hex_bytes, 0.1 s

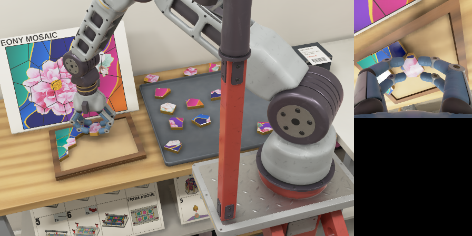R -284 860 1017, 0 100 0, 99 0 -11, 25, tips 18 -24 131, 18 17 131, -18 23 130, -18 -22 131. Base. Camera 903, -2 63 78, 100 4 0

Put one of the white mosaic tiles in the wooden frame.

7B078A80F80C805866EBA800800800800800800800800800800800800800800800
